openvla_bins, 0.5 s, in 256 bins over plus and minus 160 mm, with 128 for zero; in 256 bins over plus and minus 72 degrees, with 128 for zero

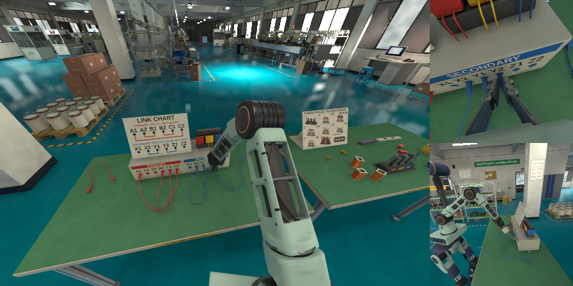R -25 151 923, -12 31 94, 98 -11 16, 12. Base. Camera 751, 0 -79 -61

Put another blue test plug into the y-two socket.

126 123 134 128 128 128 0 128 128 128
